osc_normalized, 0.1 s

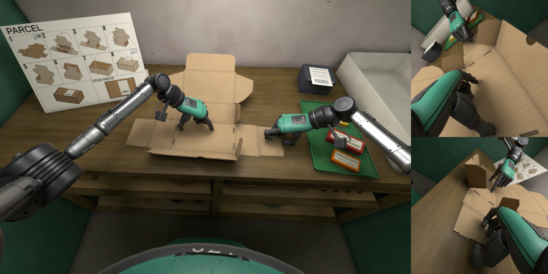R 481 -226 -1, 3 15 -99, 14 98 15, 24, tips 17 20 106, 17 74 107, 6 44 74, -9 40 66, -21 39 59. L 517 60 14, 2 -1 -100, -6 100 -1, 69, tips 16 11 122, 15 -101 125, 6 -44 75, -10 -40 66, -21 -39 60. Base. Head 3 50. Camera 103 4 541, 58 4 -81, 6 -100 0

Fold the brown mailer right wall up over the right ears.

[0.000, 0.000, 0.000, 0.000, 0.000, 0.000, 0.44, 0.000, 0.000, 0.000, 0.000, 0.000, 0.000, 0.000, 0.000, 0.000, 0.000, 0.000, 0.000, 0.000, 0.000, 0.000, 0.000, 0.000, 0.000, 0.000, 0.000, 0.000, -0.12, 0.000, 0.000, 0.000, 0.000, 0.000, 0.000, 0.000, 0.000, 0.000, 0.000, 0.000, 0.000, 0.000, 0.000, 0.000, 0.000, 0.000, 0.000, 0.000, 0.000]
